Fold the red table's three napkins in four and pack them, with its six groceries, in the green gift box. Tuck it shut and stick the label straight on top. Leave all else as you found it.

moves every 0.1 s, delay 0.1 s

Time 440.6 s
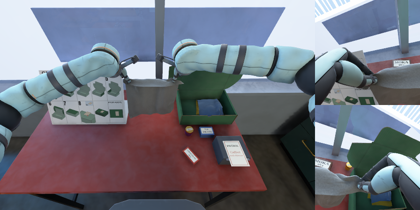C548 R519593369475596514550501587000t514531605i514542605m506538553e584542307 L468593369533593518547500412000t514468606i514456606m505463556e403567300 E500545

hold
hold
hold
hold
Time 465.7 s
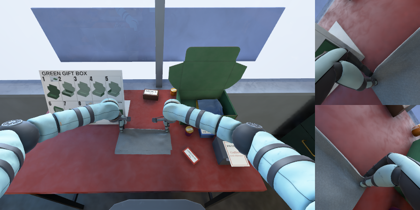C548 R512664351500593462499538593000t512537605i513549606m505538553e567592299 L452664353501593463501463407000t512471605i514459605m505462553e407584295 E500545

hold
hold
R501498500t502510497i502489497m500499500 Lt501490497i501508497m500500501
Rt501497500i501498499m500500502 L500498500t501499499i500497500m500501504
R500498501t501485500i500507499m500497506 L500498501t501508499i499484501m500501508
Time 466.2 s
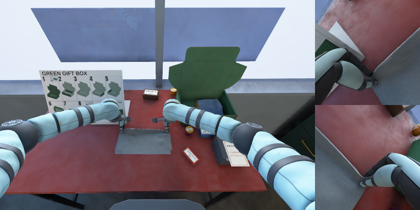C548 R512664352500593463500537593000t512537605i513549606m505538553e567593299 L452664353501593463501463407000t512471605i514459605m505462553e407584295 E500545

R500498501t501485500i499510499m500499505 L500498501t501511500i499482501
R500498501t501483498i499512499 L501498501t500511500i498483500m500500506
R500498501t500490499i499507500m500500502 L501497501t500506500i499492499m500500502
R501498501t500495499m500500502 L501497501m500500502
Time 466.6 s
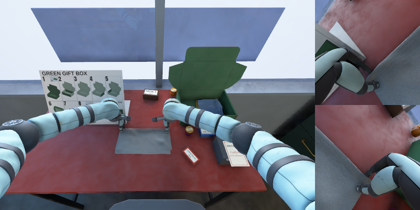C548 R512664353500593463499537593010t513524605i513557605m505536558e566592299 L452664354501593463501463407013t513479604i513443606m505463561e408584295 E500545

R501497501 L500498501
Ri500499500m500500502 L500498501
R500498500i500499500m500500502
L501498500
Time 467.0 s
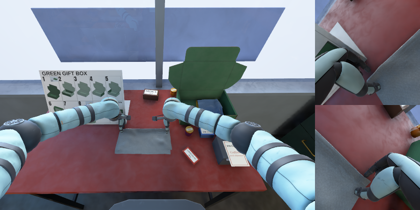C548 R512664353500593463500537593017t513519604i513560605m505536560e565592299 L451663355501593463501463407017t513481604i513440605m505463562e408584296 E500545

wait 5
R501498499
hold
R501498498
hold
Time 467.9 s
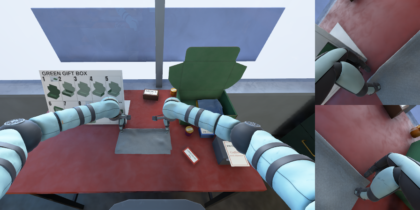C548 R512663354500593463500537593017t513519604i513560605m505536562e565592299 L452663355501593463501463407017t513481604i513440605m505463563e409584296 E500545

hold
R501493501501499500500t500497500i500503500 L500493499501501500500t500504500i500496500
R500488502502498500500t500491500i500509500 L500488500502502500500t500509500i500491500
R500483502504497500500 L501483501503503500500
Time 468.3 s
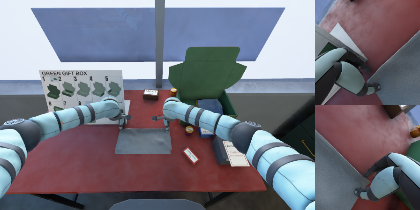C548 R512663354500593463499537593017t513519604i513560605m505536562e566592299 L452662355501593464500464407017t513481604i513440605m505463563e408584296 E500545

R500480502505497500500 L501480501505504500500
R500481502505497500500 L501482500505504500500e492489500
R501485500505495501500 L501486499505505500500
R499491497504490501500 L502489499505509499500
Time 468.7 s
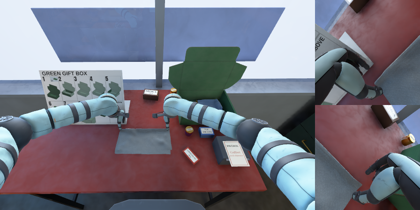C548 R512655356502595470495530595029t513511604i513568605m505536562e569589300 L452656356499595470495470405029t513489604i513431605m505463563e404580296 E500545

R498494495504486502500 L503493498504514499500
R497495493504484502500e511498499 L505495498504516498500
R496496490504483502500e510498499 L506496498504516498500
R493496488503483502500 L507496497504517498500
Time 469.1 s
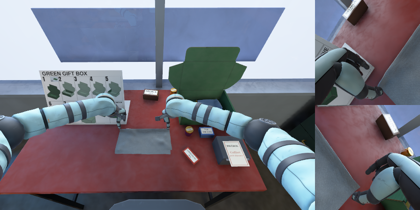C548 R511653354505597477476524594030t513510604i513569605m505536562e575588300 L453653356495597477477476406030t513490604i513431605m505463563e401578294 E500545

R492496486503484502500 L509496497503517498500
R491496484503484502500 L511497497503517498500
R491497483503483503500 L512497496504517498500
R490497483504483503500 L512497496504516498500
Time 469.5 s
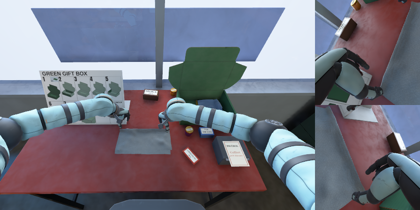C548 R508652349508598483452518586030t513510604i513569605m505536562e578589299 L456652356493598483453482414030t513490604i513431605m505463563e400579294 E500545

R490497484504483502500 L512497497504516498500
R490498484503483502500 L512497497504517498500
R489499485503484502500 L512498497503517498500
R489499487503484502500 L512498497503517497500
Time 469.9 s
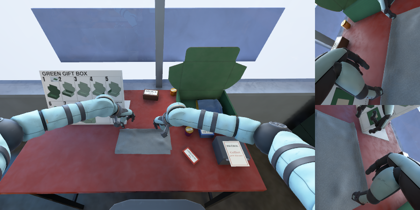C548 R503651342507599491431512571030t513510604i513569605m505536562e581590297 L462651355492599491432488428030t513490604i513431605m505463563e400579294 E500545

R489499488502483503500 L512498497502517497500
R488500488501483503500 L512500497501517498500
R487501488500483502500 L513502497501517498500
R486502488500483502500 L514502497501517498500
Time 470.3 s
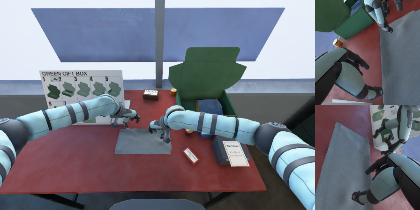C548 R498652337505600496415507552030t513510604i513569605m505536562e581590297 L467652354495600495415493448030t513490604i513431605m505463563e403581294 E500545

R486503489501483502500 L515503497501517498500
R485504489501483502500 L516504497501517498500
R484505489500483502500 L516505497501517498500
R483505489500483503500 L516506498501517498500
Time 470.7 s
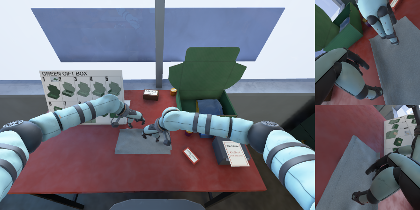C548 R491654333504600498404504528030t513510604i513569605m505536562e576590299 L473654353497600498404496472030t513490604i513431605m505463563e410586296 E500545

R483505490501483503500 L516506498501516498500
R486504491501486502500 L514504497501513499500
R490503493501490501500 L510502497501510499500
R495501496 L506500498
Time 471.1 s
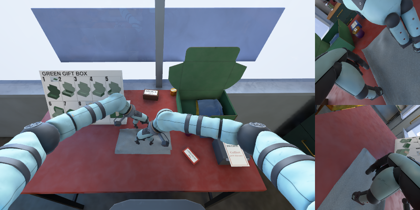C548 R484656329500600499400500506030t513510604i513569605m505536562e569592299 L479657353499600499400499493030t513490604i513431605m505463563e419589297 E500545

R499499498500499500500
hold
hold
R501500499 L500500500
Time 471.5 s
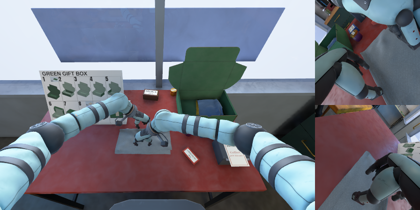C548 R482657328500600500400500499030t513510604i513569605m505536562e568593299 L482657353500600499400500499030t513490604i513431605m505463563e421590298 E500545

R501503500 L500502500
R500505500 L500505500
R500506500 L500506500501501501500
R500506500 L500506500
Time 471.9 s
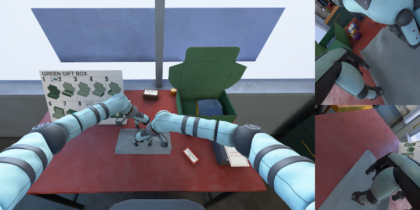C548 R482659328500600499400500499030t513510604i513569605m505536562e567594298 L481659353500600499400500499030t513490604i513431605m505463563e422591298 E500545

R500507500 L500506499
R500507499501500499500 L501507499
R501507499 L501507499
R501506499 L500507499
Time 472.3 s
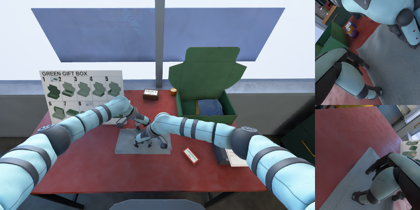C548 R482663329501600500400501499030t513510604i513569605m505536562e565595297 L482663353499600500400499500030t513490604i513431605m505463563e425592297 E500545

R500506499 L500506499
R500505499 L501504499
R500503499 L500503499
hold
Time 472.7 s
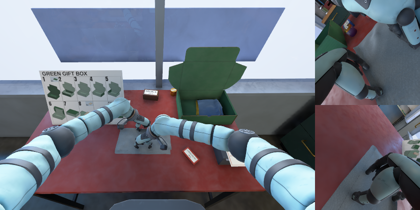C548 R482666329501600500400501499030t513510604i513568605m505536562e564597296 L482666354499600500400499500030t513490604i513431605m505463563e427594297 E500545

Li500500501
Lt500500501
hold
hold
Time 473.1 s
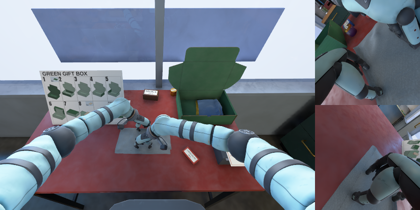C548 R482666329500600500400500499030t513510604i512568605m505536562e564597296 L481666354499600500400499500030t512490604i513431606m505463563e428594298 E500545

Rt500505500i500495500 Lt500495500i500504500
Rt500506500 Li500505500
hold
R501501499t500505500i501495500 Lt500495500i500506500
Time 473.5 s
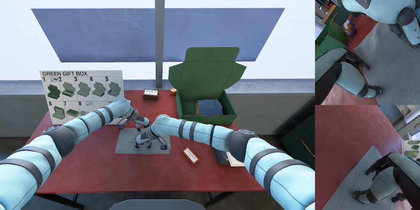C548 R482666329500600500400500499026t513513604i512566605m505536562e564597296 L481666354500600500400500500026t512488605i512434606m505463563e428594298 E500545

Rt500504500i501495500 Li500506500
Rt500504500 Lt500495500i500506500
Rt500504500i500495500 Lt500495500i500507500
Rt500504500i500495500 Lt500494500i500507500
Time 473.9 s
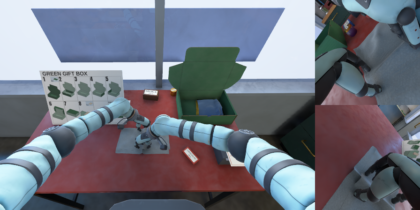C548 R482666329500600500400500499021t512517604i513564605m505536562e564597296 L481666354500600500400500500021t512485605i512438606m505463563e428594298 E500545

Rt500504500i500495500 Li500508500
Rt500504500i500495500 Lt500494499i501508499
Rt500504500i500495500 Lt500494499i501508499
Rt500504500i500494500 Lt500494499i501508499
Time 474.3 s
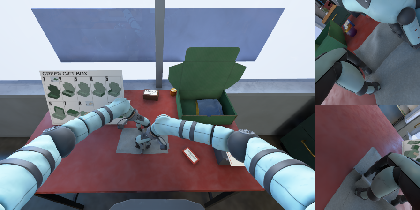C548 R482666329500600500400500499017t512520604i512561605m505536562e564597297 L482666354500600500400500500014t512480605i512444606m505463563e428594298 E500545

Rt500504500i500494500 Lt500496500
Rt501504500i501494500 Lt500497500i500505500
Rt501504500i501493500 Lt500496500i500505500
Rt500504500i501493500 Lt501495500i501505500
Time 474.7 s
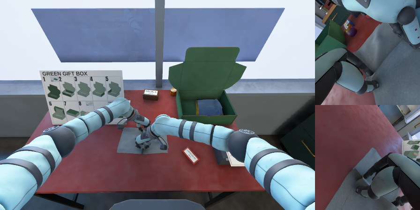C548 R482666329500600500400500499010t512524605i512556606m505536562e564597296 L482666354500600500400500500006t512476605i513451606m505463563e428594298 E500545

Rt500504500i501493500 Lt500495500i501506499
Rt500504500i501492499 Lt500494500i501507499
Rt500505500i501492499 Lt500493500i501507499
Rt500505500i501492499 Lt500498499
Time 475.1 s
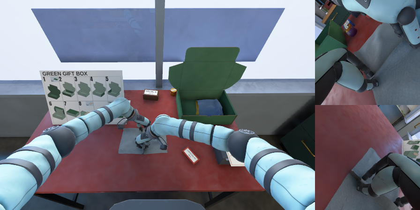C548 R482666329500600500400500499002t513528605i513550606m505536562e564597297 L481666354499600500400499500002t513474605i514454606m505463563e428594298 E500545

Rt500505500 Lt500494499
Rt500506500i500499500 Lt501490497i502509497m500500498
Rt500507499i500499499 Lt501485496i502513495m500500497
Rt500508499
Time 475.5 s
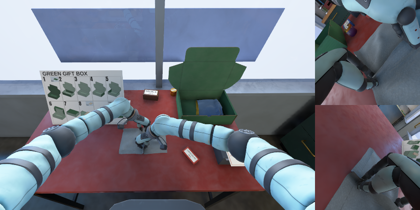C548 R482666329500600500400500499000t512531605i513548606m505536562e564597297 L481666354499600500400499500000t513472605i515457606m505463562e428594298 E500545

Rt501505498i501494498 Lm500500497
Rt501508497i502489497m500500499 Lt501488496m500500497
Rt501511496i502486496m500500497
Lm500500497
Ri502488496m500500497
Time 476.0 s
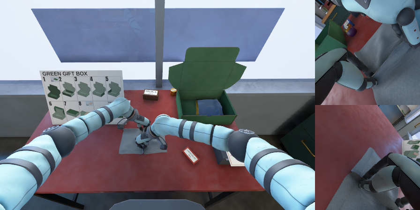C548 R482666329501600500400501499000t512534605i513547606m505536561e564597297 L481666354499600500400499500000t513471605i514457605m505463558e428594298 E500545

Rm500500497 Lm500500497
hold
Rm500500497 Lm500500498
Lm500499498
Rm500500497
hold
